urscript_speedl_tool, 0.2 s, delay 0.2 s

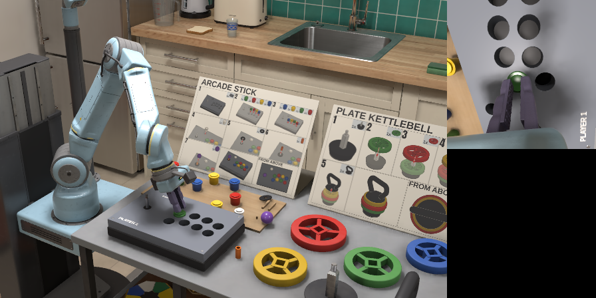R -115 827 1336, 33 93 -18, -47 0 -88, 12. Camera 912, 0 44 90, 100 -1 0

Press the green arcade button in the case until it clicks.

speedl(in_tool([-0.013, -0.002, 0.031, 0.00, 0.00, 0.00]), a=5)
rq_move(224)
